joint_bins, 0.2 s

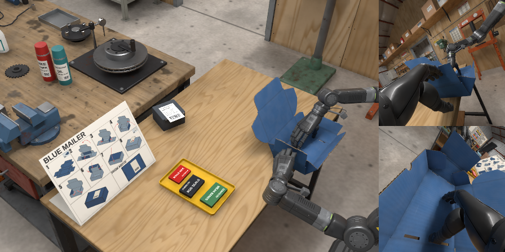R joints 61 25 -65 75 82 -60 -39, 534 -38 815, 2 2 -100, 24 97 3, 96, tips 16 -10 122, 21 106 124, 4 106 125, -13 107 121, -28 105 102. L joints 32 28 -3 71 106 -87 -66, 500 212 896, 1 -70 -71, -31 67 -67, 80, tips 15 1 125, 22 -94 125, 4 -94 125, -12 -95 121, -28 -96 106. Torso joints 282. Base. Camera 208 1316 2093, 43 -60 -68, -81 -59 0

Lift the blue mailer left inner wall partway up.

128 128 128 128 128 128 128 255 128 128 128 128 128 128 127 128 127 128 128 128 128 128 128 139 120 120 124 122 123 105 216 128 128 128 127 128 128 128 128 128 128 128 128 128 128 128 128 128 128 128
